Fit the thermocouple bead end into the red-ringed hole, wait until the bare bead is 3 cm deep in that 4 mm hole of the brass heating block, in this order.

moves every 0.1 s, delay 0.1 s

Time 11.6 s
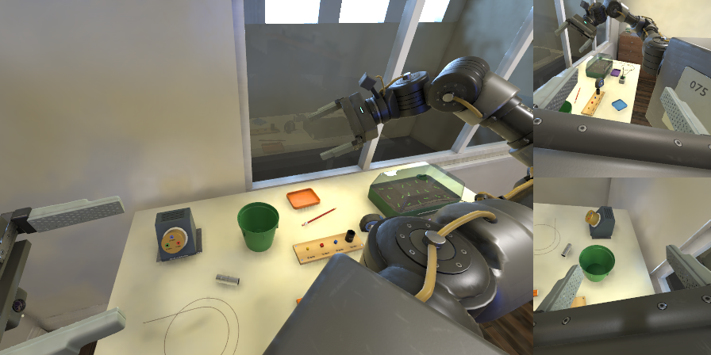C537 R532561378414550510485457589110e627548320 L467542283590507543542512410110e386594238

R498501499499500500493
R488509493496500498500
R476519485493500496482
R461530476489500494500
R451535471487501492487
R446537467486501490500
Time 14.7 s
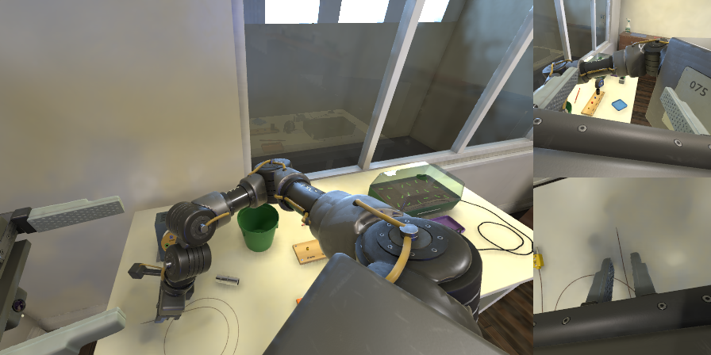C537 R434647310452587488475500597024e507586366 L467542283590507543542512410110e386593238

R500503500
R500505500
R501506499499501500500
R501507499
R502507499
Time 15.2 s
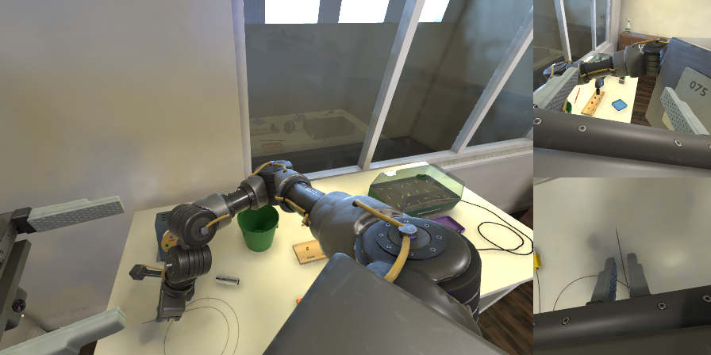C537 R434649310452587487475500597016e508587366 L467542283590507543542512410110e386593238

R501506499
R501506500
R500505500
R500505500
R500503499
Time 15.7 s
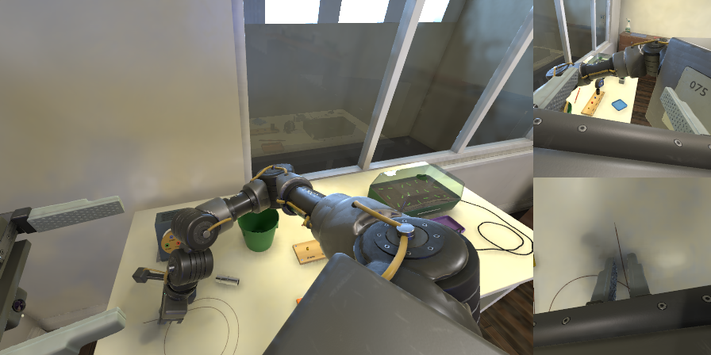C537 R435652310452587487475501597016e509590365 L467542283590507543542512410110e386593238

R500503499
R500500500
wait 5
R500500499500500500484
hold
hold
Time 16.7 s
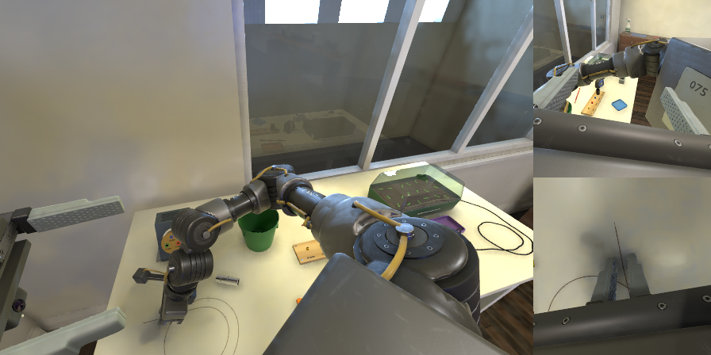C537 R435652310452587487475500597013e509590365 L467542283590507543542512410110e386593238

hold
hold
R500497500
R500493500
R500489500
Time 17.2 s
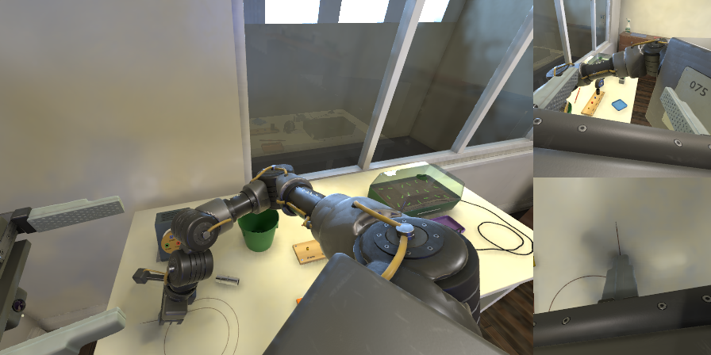C537 R435652310452587487475501597000e509590365 L467542283590507543542512410110e386593238

R500488500
R500489500
R499491500
hold
R500498500
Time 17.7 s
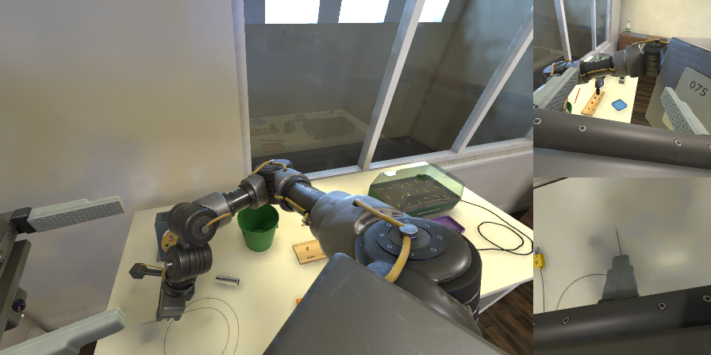C537 R435647310452587487475501597000e508587366 L467542283590507543542512410110e386593238

hold
hold
R500502500500500500514
R501504499500500500516
R502506499
R502507499501501500500
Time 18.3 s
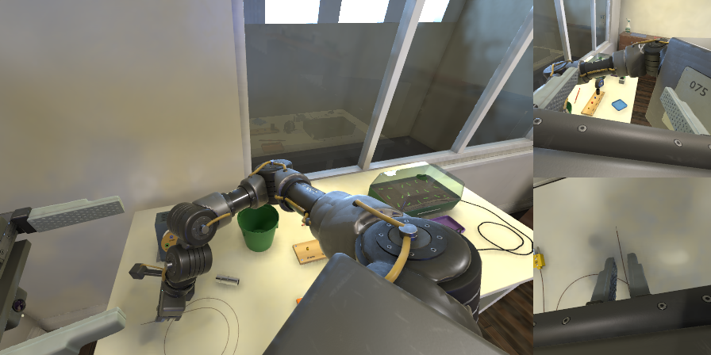C537 R435648310452587487475501597016e508587366 L467542283590507543542512410110e386593238

R502508499
R502508499
R501507500
R501506500
R500505500
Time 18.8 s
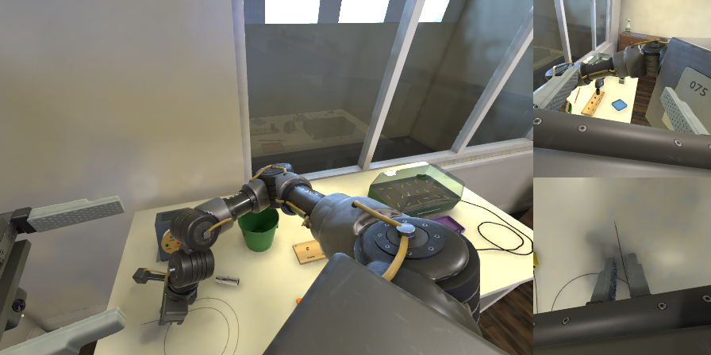C537 R436651310452587489476500597016e509589365 L467542283590507543542512410110e386593238

R500504500
hold
hold
R500501500500500500484
hold
